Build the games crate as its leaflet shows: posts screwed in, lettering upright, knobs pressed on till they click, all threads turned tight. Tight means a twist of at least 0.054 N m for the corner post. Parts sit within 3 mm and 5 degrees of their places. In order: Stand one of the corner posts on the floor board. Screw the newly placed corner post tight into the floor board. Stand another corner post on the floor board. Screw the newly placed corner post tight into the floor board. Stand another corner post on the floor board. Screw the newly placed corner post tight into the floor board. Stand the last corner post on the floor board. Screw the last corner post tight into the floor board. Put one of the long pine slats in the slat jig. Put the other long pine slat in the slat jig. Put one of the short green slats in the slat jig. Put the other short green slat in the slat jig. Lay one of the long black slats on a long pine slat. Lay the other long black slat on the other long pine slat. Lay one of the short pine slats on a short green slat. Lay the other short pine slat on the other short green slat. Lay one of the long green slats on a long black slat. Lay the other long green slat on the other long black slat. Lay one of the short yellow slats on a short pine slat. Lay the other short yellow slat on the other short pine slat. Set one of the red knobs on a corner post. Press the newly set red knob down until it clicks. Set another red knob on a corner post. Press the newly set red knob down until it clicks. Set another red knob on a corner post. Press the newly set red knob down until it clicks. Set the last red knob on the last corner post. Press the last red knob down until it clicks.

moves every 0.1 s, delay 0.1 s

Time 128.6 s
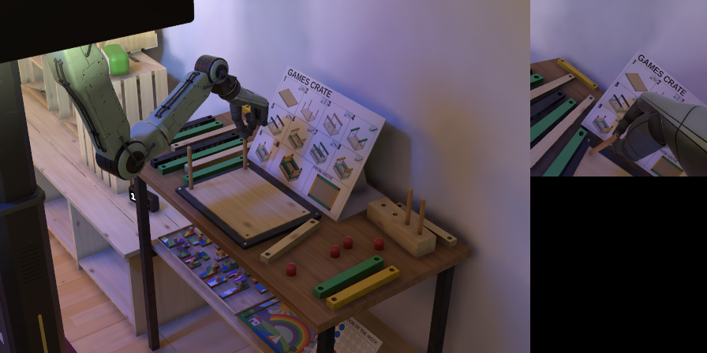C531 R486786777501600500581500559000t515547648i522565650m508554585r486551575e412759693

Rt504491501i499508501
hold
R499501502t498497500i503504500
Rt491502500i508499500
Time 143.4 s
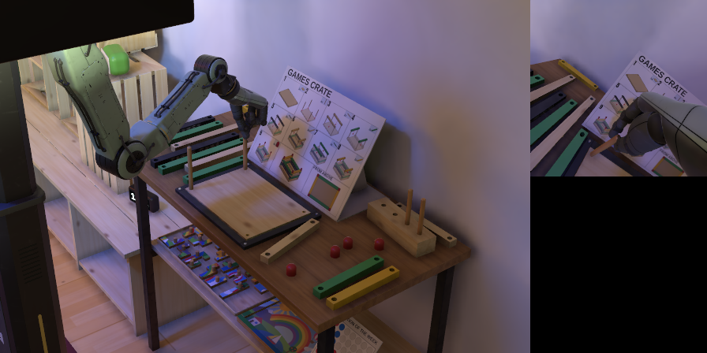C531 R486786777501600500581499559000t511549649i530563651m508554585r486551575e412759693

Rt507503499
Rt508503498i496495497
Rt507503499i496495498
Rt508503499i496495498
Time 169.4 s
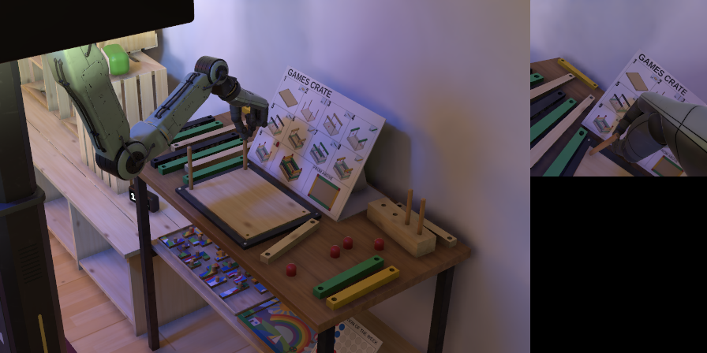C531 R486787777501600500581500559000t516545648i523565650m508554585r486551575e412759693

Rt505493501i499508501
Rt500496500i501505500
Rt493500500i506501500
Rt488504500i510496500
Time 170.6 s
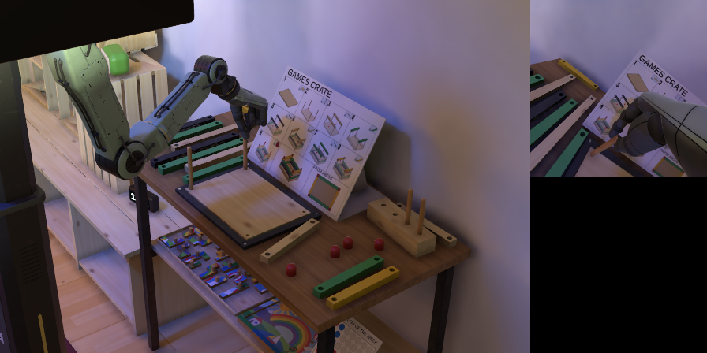C531 R486787778501600500581499559000t511549649i530563651m508554585r486551575e412759693

Rt507502499i496496498
Rt508503499i496496498
Rt508503499i496495498
Rt509504499i497495498
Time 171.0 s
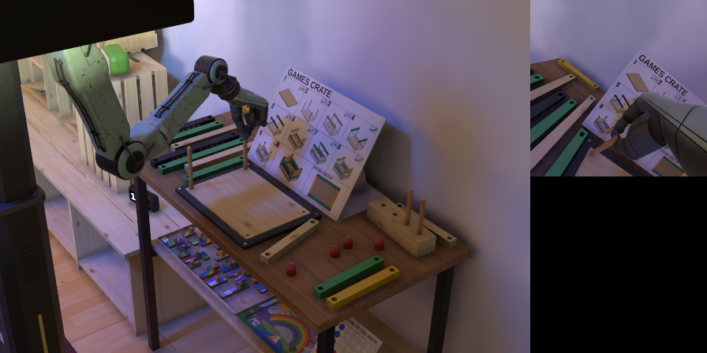C531 R486787777501600500581500559000t514547649i526565651m508554585r486551575e412759693

Rt509505498
hold
Rt505494500i499505500
R498501502t504492501i498508500
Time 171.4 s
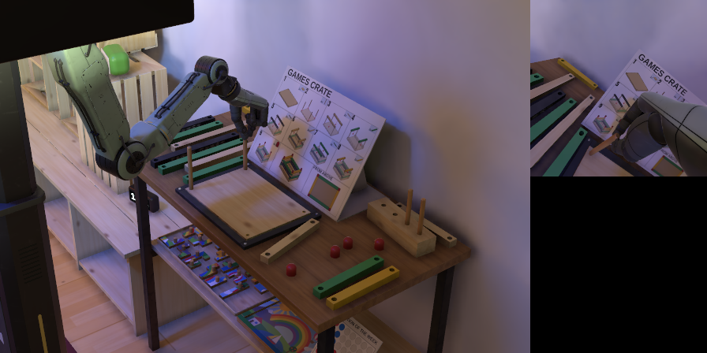C531 R486787777501600500581500559000t516546648i523565650m508554585r486551575e412759693

Rt503493501i499507500
Rt496498500i504503500
Rt490502500i509498500
Rt488506500i511495500
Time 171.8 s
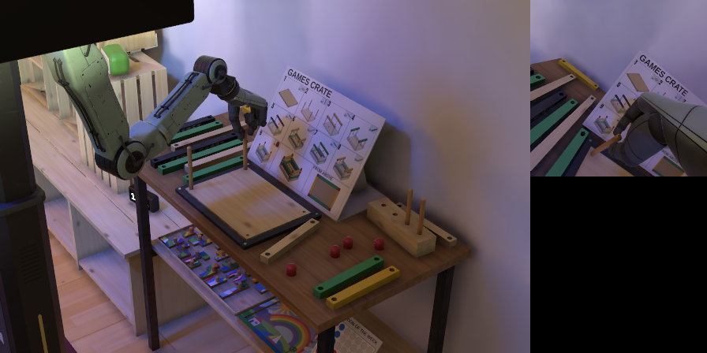C531 R485787777501600500581500559005t516538649i524572650m508554585r486551575e412759693

Rt492508500i508493500
Rt498508500i502493500
Rt505508500i497492499
Rt508508499i495491498
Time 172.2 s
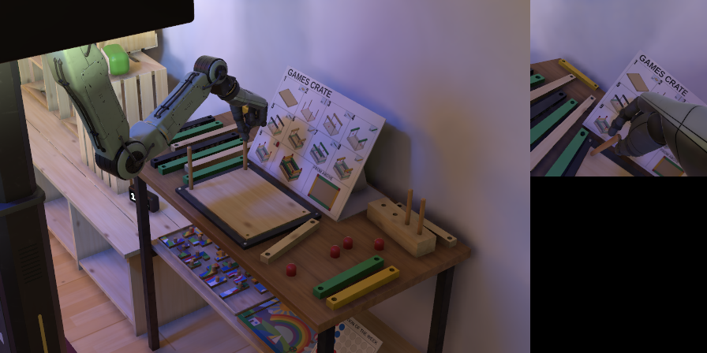C531 R486787777501600500581500559000t507547649i533564650m508554585r486551575e412759693

Rt508504500i496495499
hold
hold
Rt506504499i498495498
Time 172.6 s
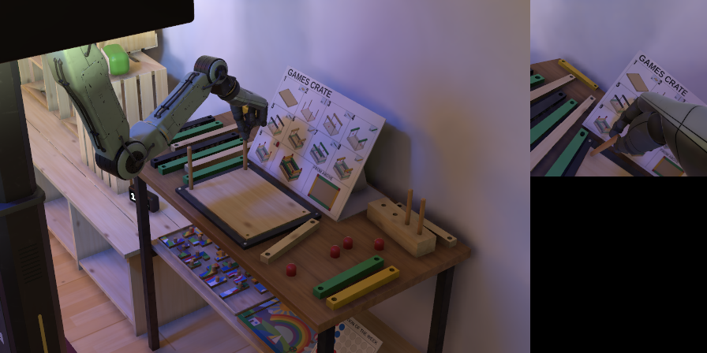C531 R486787777501600500581499559000t511548650i530564651m508554585r486551575e412759693

Rt507504499
Ri497495497
hold
Rt507504499
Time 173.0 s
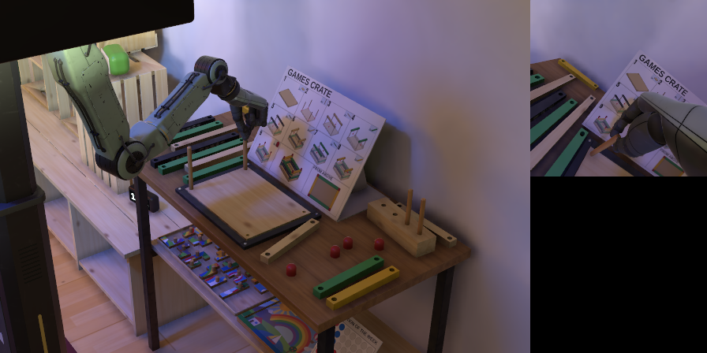C531 R486787777501600500581500559000t512547649i527565651m508554585r486551575e412759693

Ri499495498
Rt501497500i500502500
Rt499494500i502504500
Rt499494500i503505500
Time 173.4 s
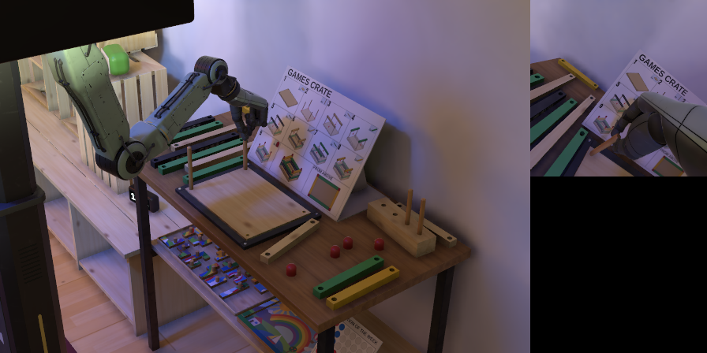C531 R486787777501600500581500559000t512545649i527567650m508554585r486551575e412759693

Rt497497500i503502500
Rt496501500i504499500
Rt495503500i505497500
Rt496504500i504496500
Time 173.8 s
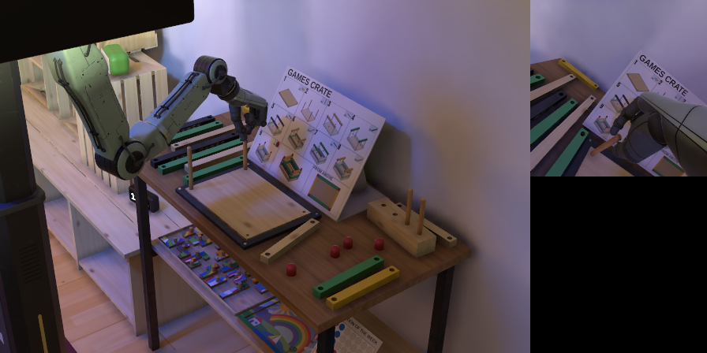C531 R486787777501600500581500559000t509542649i531569650m508554585r486551575e412759693

Rt499505500i501495500
Rt504507500i497493499
Rt508508499i495491498
Rt509505500i495494499
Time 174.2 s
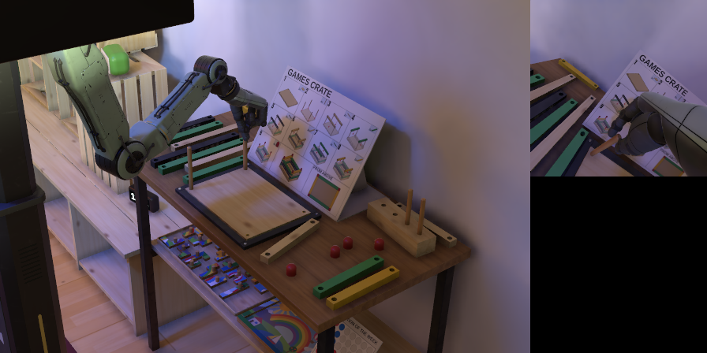C531 R486787777501600500581500559000t508548649i532563650m508554585r486551575e412759693

hold
Ri498496498
hold
hold
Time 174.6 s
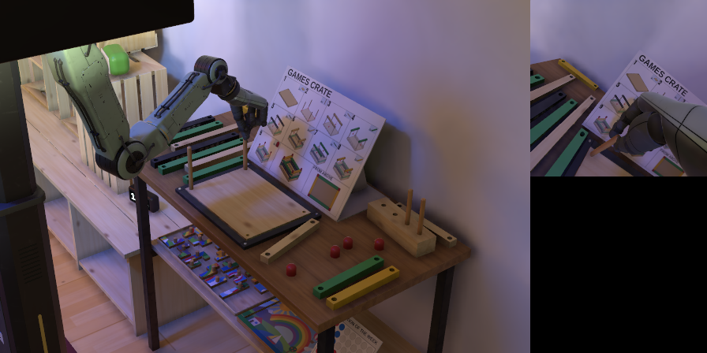C531 R486787777501600500581499559000t511549649i530564651m508554585r486551575e412759693

hold
Rt506503499i498495498
hold
hold
Rt505505499i499493497
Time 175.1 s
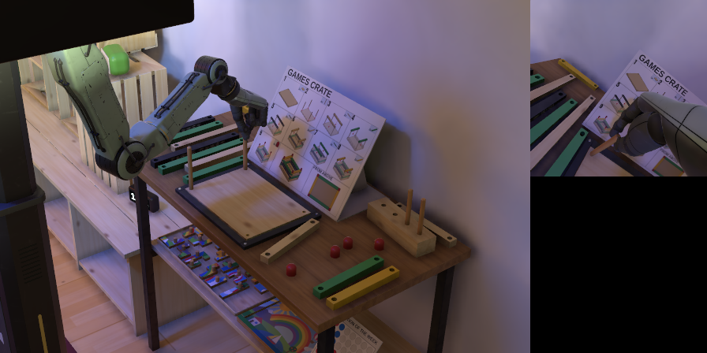C531 R486787777501600500581500559000t511549649i529565651m508554585r486551575e412759693

Rt501502500i500496498
Rt497497500i503500499
Rt495494500i504503500
Rt497493500i502504500
Rt502493500i497506500
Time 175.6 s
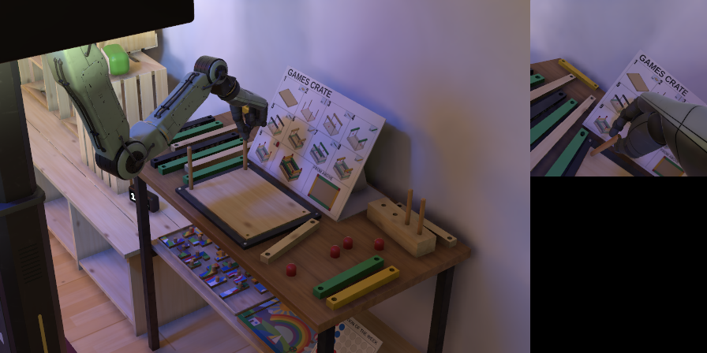C531 R486787777500600500581500559000t509547649i531566650m508554585r486551575e412759693

Rt508494500i493506500
Rt510495500i491504500
Rt499501500i501499500
Rt500501500i500500501m500499503r500499503
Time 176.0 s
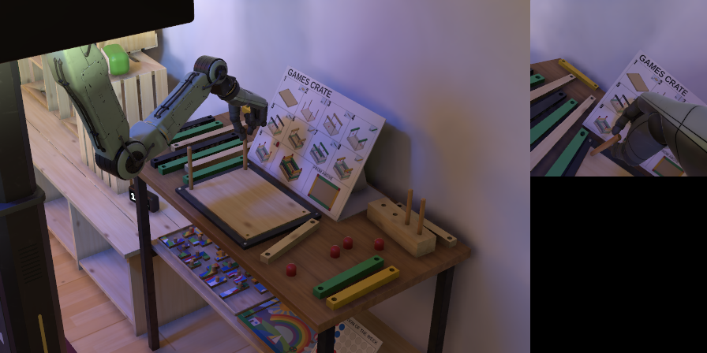C531 R486787777501600500581500559005t515539649i525573650m508554585r486551575e412759693

Rt504500500i497502500m499499505r500498505
Rt506498500i494503500
Rm500500502
R499500500
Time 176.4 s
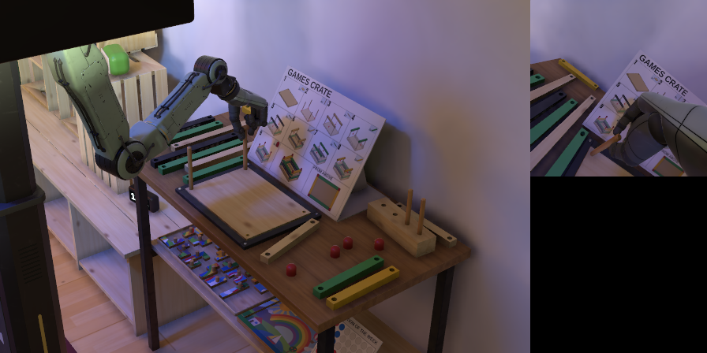C531 R486787777501600500581500559005t518539649i522574650m508552589r487549579e412759693

R497498501
R496499501500500501500
hold
hold
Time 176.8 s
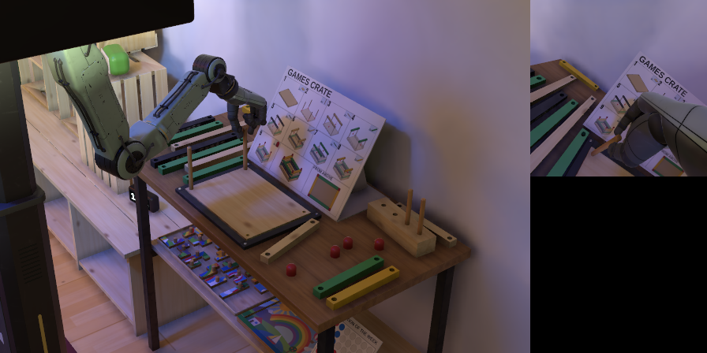C531 R485786778500600500581500559006t519538649i521574650m508553590r487549579e412759693

R500501500t500501500i500499500
Rt500505500i500495500
R500500500t500506500i500494500
R500500499500500499500t500505500i501494500
Rt500501500i500498500
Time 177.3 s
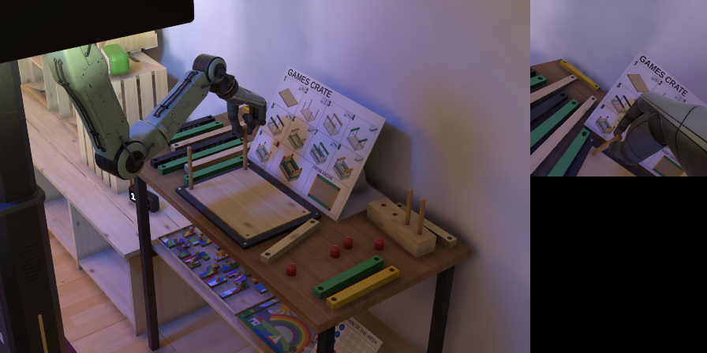C531 R484786778500600500581500559001t519542649i521571651m508553590r487549579e412759693

Rt501507497i502491497m500500499r500500499
Rt502514495i503484494m500499496r500500496
Rt502519493i504480492
R499501500500501500500m500500496r500500496
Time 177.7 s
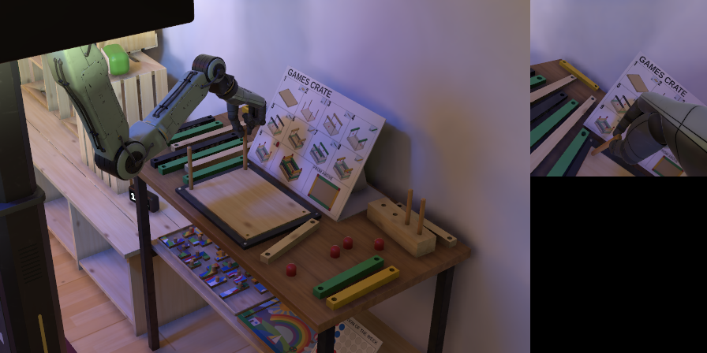C531 R485786777501600500581500559000t520543648i522569650m508552587r487549577e411760693

R499501500500507500500m500500496r500500497
R499500500500514500500m500500496r500500497
R499500500500517500500m500500496r500501497
R500501500500518500500
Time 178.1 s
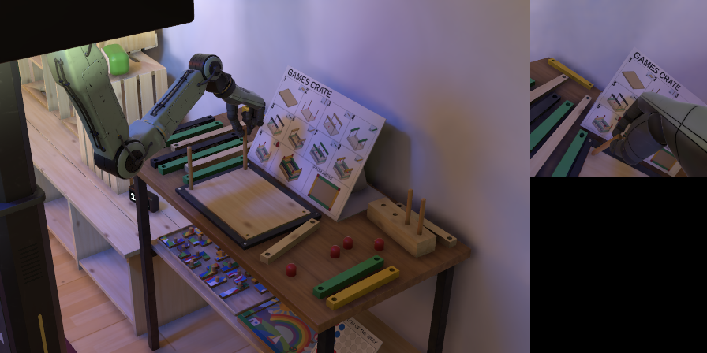C531 R484786777501600500588499547000t518544648i524568650m508552582r487549573e411759694

R500500500500518500500t505518494m500500496r500501497
R500500499500517500500
R500501500500517500500t506518494m500501497r500501497
R499500500499516500500
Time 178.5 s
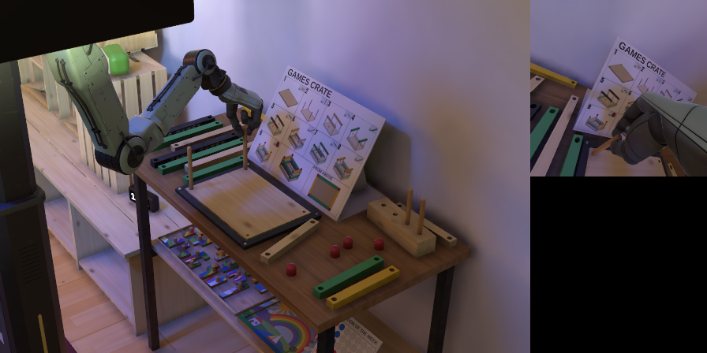C531 R484786777500600501598499521000t517544648i524568650m508552578r486550569e411759697

R499500500499510500500
hold
Rt508518494m500501499r500501499
hold
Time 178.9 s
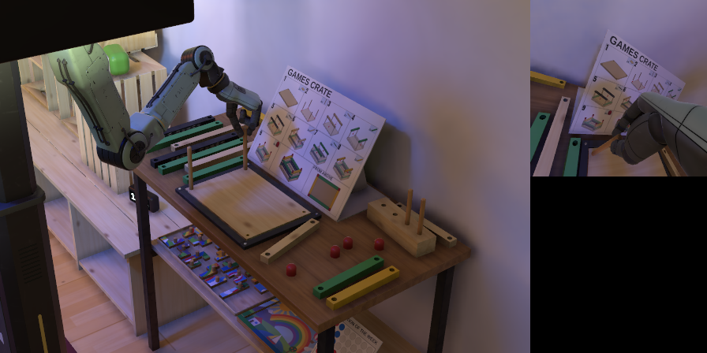C531 R484786777501600500600499509000t517544648i524568650m508553577r486551568e411758701

R500500499500501500500
R500501500500507500500
R500501500500513500500t509519494
R499500500500510500500
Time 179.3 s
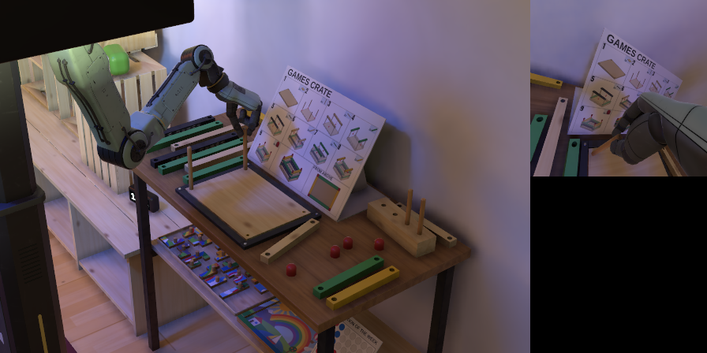C531 R484786777501600500600499502000t517544648i524568650m508554576r486552567e412757701

hold
hold
R500500499
Rt510519494i500482493
Rt505510497i500491497
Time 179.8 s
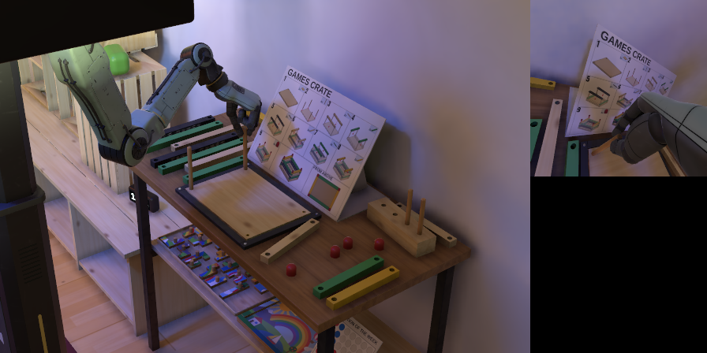C531 R484786777501600500600499496000t518544648i524568650m508554576r486552567e412757703

Rt500501500i501500500
Rt499500500i501500500
Rt499499500i501500500
Ri500500499
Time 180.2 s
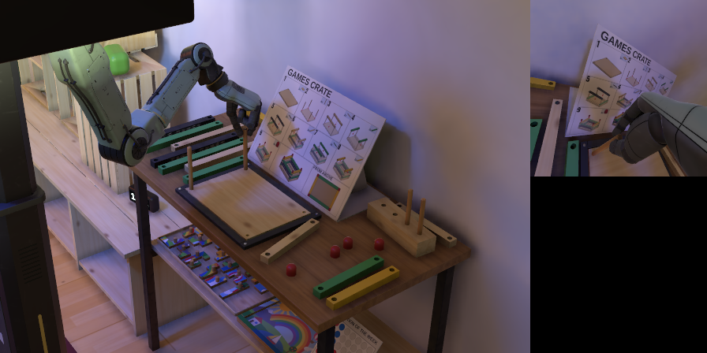C531 R484786777501600500600499496000t518543649i524570651m508554576r486552567e412757703

Rt499499499i500500499
Rt500495499i500504499m500500501r500500501
Rt500494500i498507500m500499506r500498506
Rt501495500i497506500m500498509
Ri497502500m500498509r500499506
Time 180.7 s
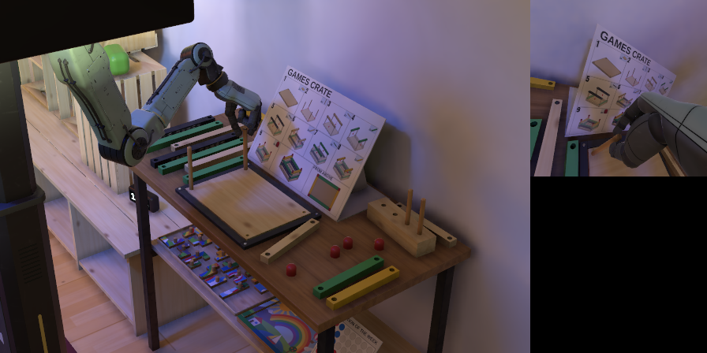C531 R484786777501600500600499496006t518538648i524574650m508554578r487551569e412757703

Rt501499500m500500507r500499506
Rm500500503r500499506
Rm500501503r500499504
hold
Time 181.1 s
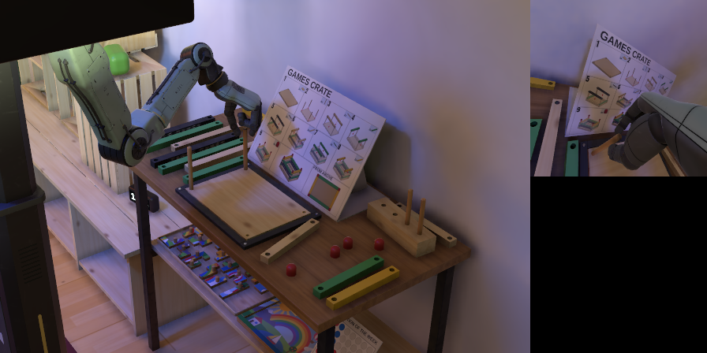C531 R484786777501600500600499496009t519536648i521577650m508552588r487549577e412757703

hold
R500490500t501498500i500502500r500500501
R502480498
R515477489
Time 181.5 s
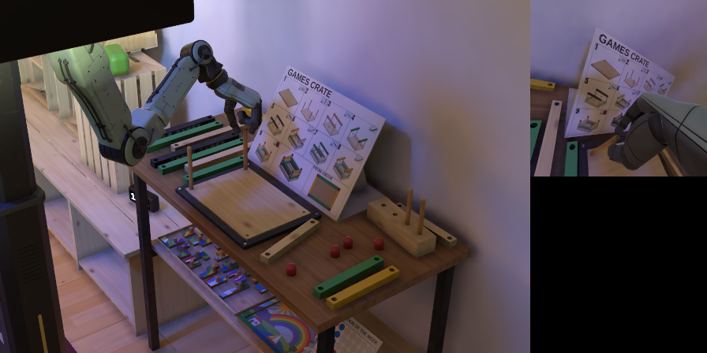C531 R484783777501600500600499496011t519535648i521577650m508553589r487549580e412756704

R530480478
R539484471500500501500
R542488468
R542491467
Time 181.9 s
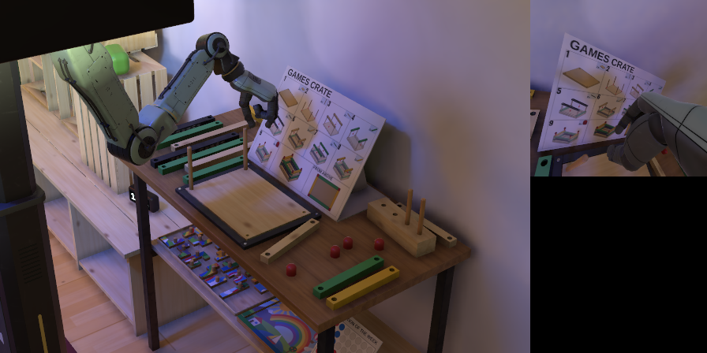C531 R498774767500600500600500496012t520534648i521578650m508553589r487549580e418755703

R542492467
R542493467
R542494467
R542496467
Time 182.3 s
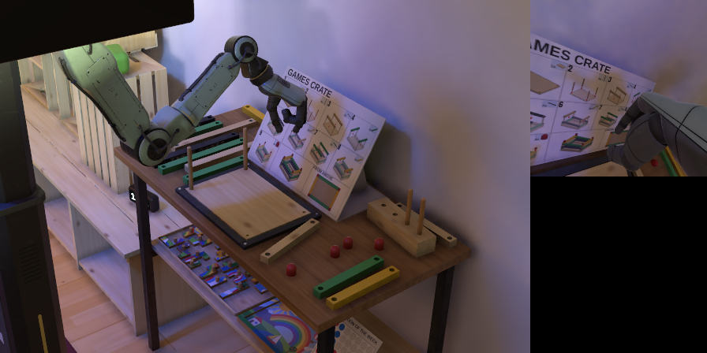C531 R516770752499600500600501496012t520534648i521578650m508553589r487549580e426754700

R543496467
R543497467
R543497467500498499500
R542499467500497499500
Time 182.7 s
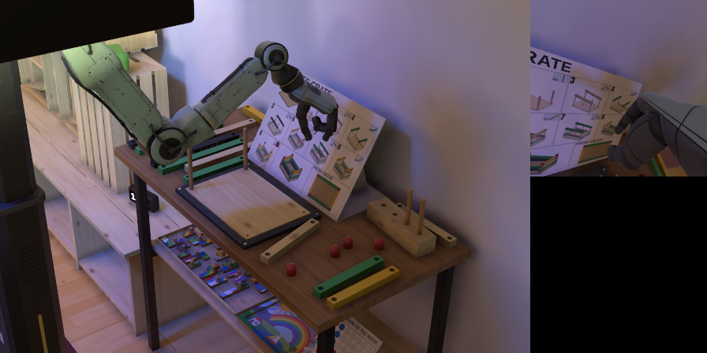C531 R535768738499600500600501497012t520534648i521578650m508553589r487549580e437750696

R543501467500497499500
R543502467500497499500
R543503467500497499500
R543504467500497499500
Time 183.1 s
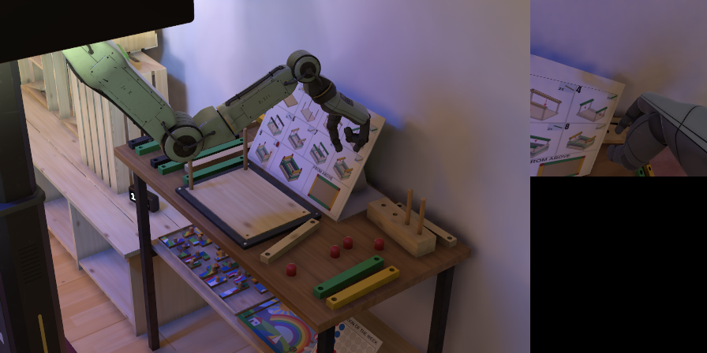C531 R554769723499600500600501502012t520534648i521578650m508553589r487549580e448745691

R542506467500497499500
R542509468500497499500
R542511469500497499500
R539513470500498499500
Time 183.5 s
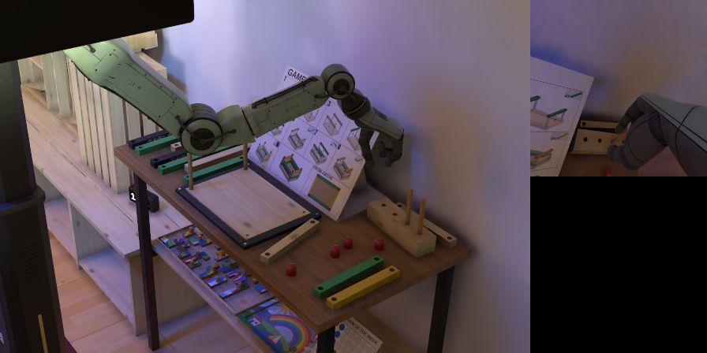C531 R573771708499600500600501507012t520534648i521578650m508553589r487549580e461737685

R535514473500498499500
R527513480
R519510486500499498500
R509507493
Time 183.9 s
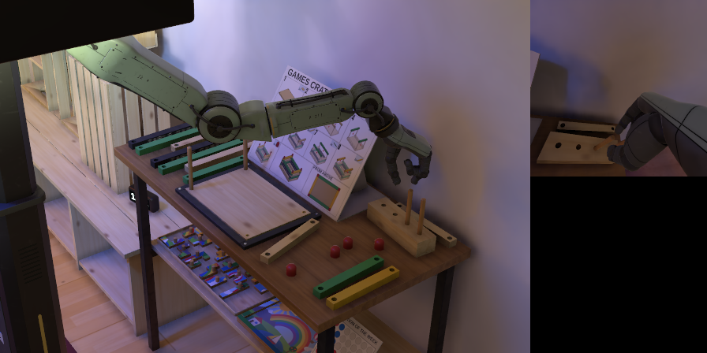C531 R587777697498600500600502510012t520534648i521578650m508553589r487549580e472726680

hold
R500502502
R500501502500500500500
hold
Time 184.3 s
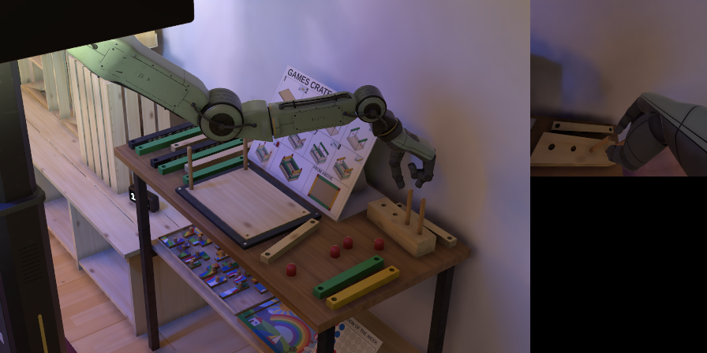C531 R589777696500600500600500510012t520534648i521578650m508553589r487549580e474724679

R500503501
R501508503
R503513506500499500500
R503515505
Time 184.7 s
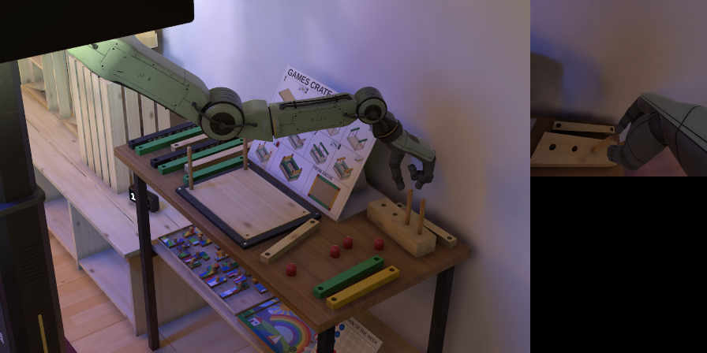C531 R589780696499600500599501510012t520534648i521578650m508553589r487549580e474724679

R502515503
R500513501
R500510500
R500507500
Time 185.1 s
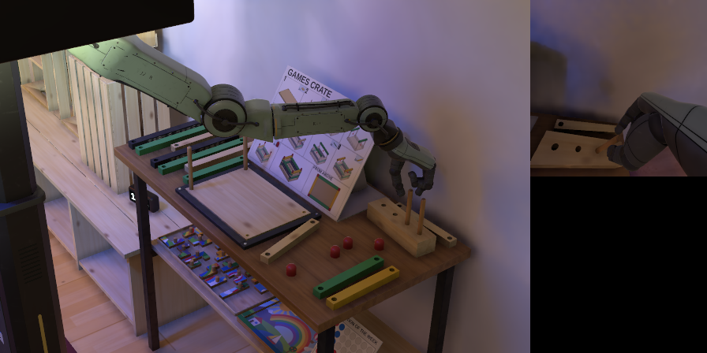C531 R589785698499600500599501511012t520534648i521578650m508553589r487549580e475722680

hold
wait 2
Rt500502500i500498500
Rt500504500i500496500
Ri500496500
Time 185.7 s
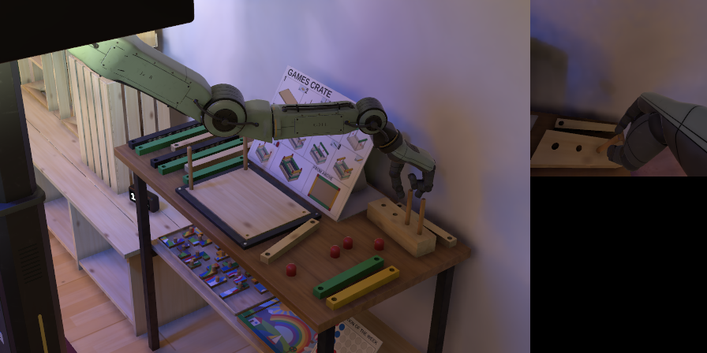C531 R590786698499600500599501511012t520534648i521578650m508553589r487549580e475722680

Rt500503500i500496500
Rt499503500i500496500
Ri500496500
Rt500503500i501495500
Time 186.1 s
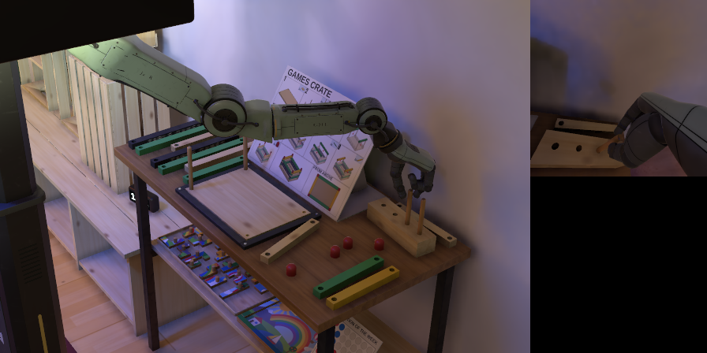C531 R590786698499600500599501511005t520538648i521573650m508553589r487549580e475722680

Rt500503500i500495500
Rt500503500i500495500
Rt500502500i500498499
Rt501506498i501493497m500500497r500500497
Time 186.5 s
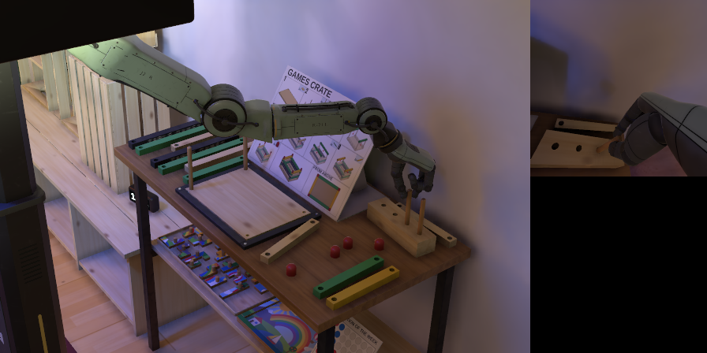C531 R590786698500600500599500511001t519540649i521569651m508553589r487549580e475722680

Rt502511496i502489495m500499496r500500496
Rt502512496
Ri502489496m500500496r500500497
Rm500500496r500500497
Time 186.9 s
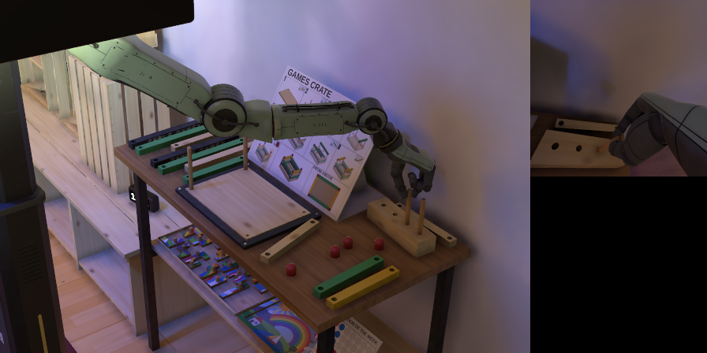C531 R590786698499600500599501511000t520542648i522567649m508552586r487549576e475722680

Rm500500496r500500497
Rm500500496r500501497
R500498500m500500496r500501497
R500490500
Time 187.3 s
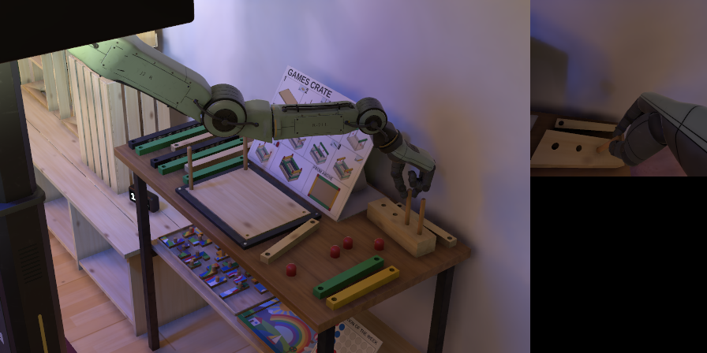C531 R590786698500600500599501511000t520542648i522567649m508552581r487549573e475722680

R500481500m500501497r500501497
R500473500
R494473500
R483480500500499500500m500501499r500501498
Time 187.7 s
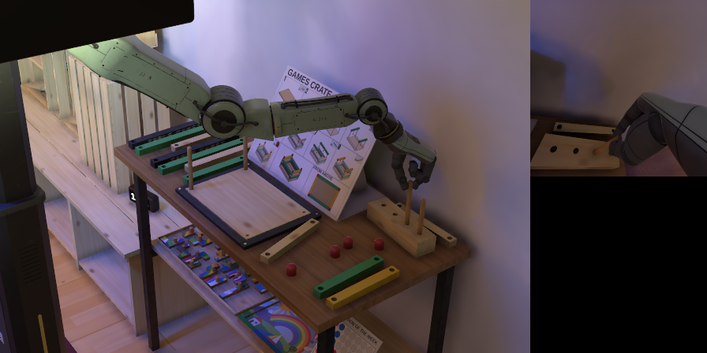C531 R589778698500600500599500511000t520542648i522567649m508553577r487551569e474723680

R473488499500498500500
R467491499500497500500
R462493499500497501500
R457496499500497501500
